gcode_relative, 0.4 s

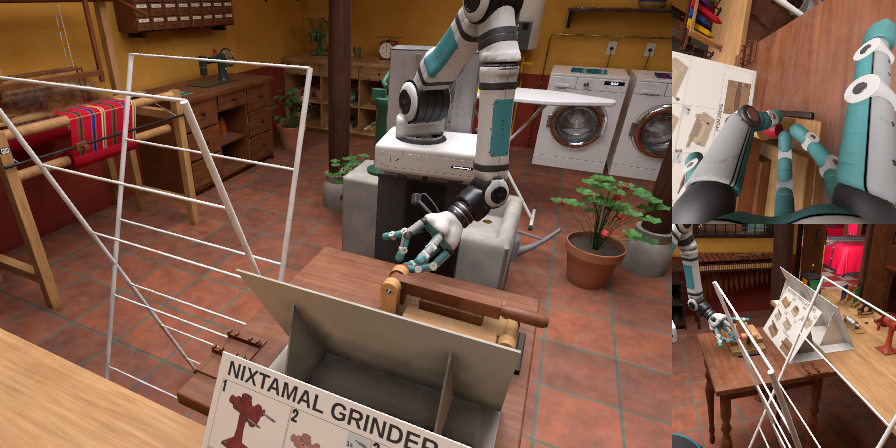R 460 54 104, 54 -61 -57, -13 61 -78, 15, tips 0 -16 147, 109 -35 133, 9 13 146, -8 13 146, -113 -37 129. Base. Camera 1343 195 649, -84 -30 -45, -33 94 0

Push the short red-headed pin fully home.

G91 G1 X3.6 Y-1.0 Z-0.1 A0.0 B0.0 C0.0 S16.1
M100 (ring) -0.9 -1.0 0.7
